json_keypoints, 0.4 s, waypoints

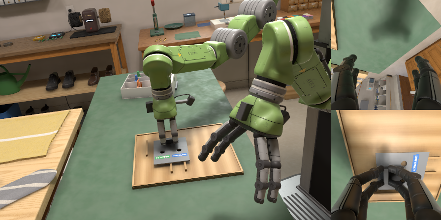R 609 19 37, 0 0 -100, 29 96 0, 5, tips 19 -10 146, 18 11 146, -18 11 146, -18 -10 146. L 592 389 168, 48 12 -87, -23 97 0, 126, tips 18 74 147, 18 -74 147, -18 -75 147, -18 74 147. Base. Camera 817 782 551, -23 -86 -46, -94 33 -13
{"right": {"points": [609.2, 18.8, 156.7, 605.1, 6.8, 36.7, 612.2, 30.7, 36.7], "thumb": [18.6, -9.9, 145.5], "index": [18.4, 11.1, 145.8], "middle": [-18.4, 10.9, 145.9], "ring": [-18.4, -10.1, 145.7]}, "left": {"points": [534.3, 375.6, 272.5, 575.5, 460.6, 168.5, 609.2, 318.4, 168.3], "thumb": [18.5, 74.0, 147.0], "index": [18.4, -74.5, 146.8], "middle": [-18.4, -74.5, 147.0], "ring": [-18.4, 74.0, 146.9]}, "base": [0.0, 0.0, 0.000]}

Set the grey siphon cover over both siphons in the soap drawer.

{"right": {"points": [600.0, -34.7, 182.1, 595.2, -43.5, 62.1, 604.1, -25.6, 62.1], "thumb": [19.0, 20.4, 126.1], "index": [18.4, -29.8, 116.2], "middle": [-18.4, -31.8, 115.1], "ring": [-18.4, 32.5, 114.5]}, "left": {"points": [534.4, 375.6, 272.4, 575.6, 460.7, 168.5, 609.2, 318.5, 168.1], "thumb": [18.5, 73.9, 147.0], "index": [18.4, -74.4, 146.8], "middle": [-18.4, -74.4, 147.0], "ring": [-18.4, 74.0, 147.0]}, "base": [-0.1, 0.0, 0.000]}
